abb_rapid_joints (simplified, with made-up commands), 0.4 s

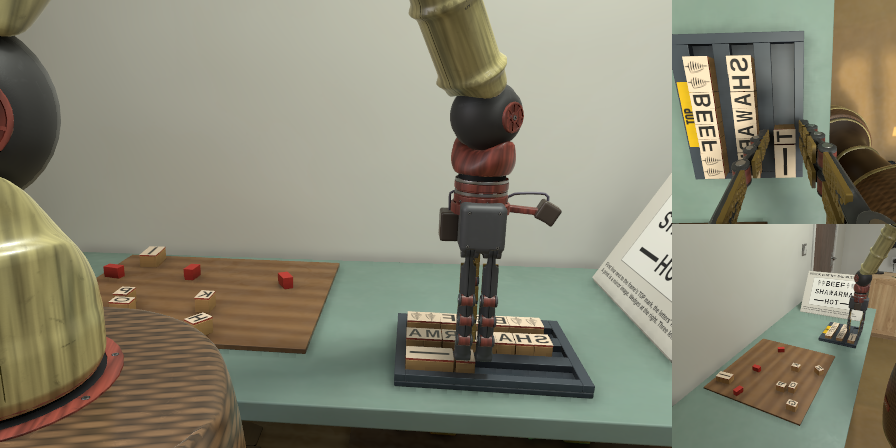R joints 62 18 36 94 0 32 -138, 280 -468 62, 0 1 -100, -97 25 0, 44. Torso joints 231. Base. Camera -392 -195 386, 96 -14 -25, -14 -99 0
MoveAbsJ [62.1,17.9,36.5,93.9,0.5,31.8,-138.1], v10, fine, tool0;
g_MoveTo 44.1;
Set_torso [231.1];
Set_base [0.0,0.0,0.0];

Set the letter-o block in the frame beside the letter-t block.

MoveAbsJ [53.2,10.9,37.3,100.6,0.1,31.4,-143.2], v300, fine, tool0;
Set_base [0.2,0.1,0.0];
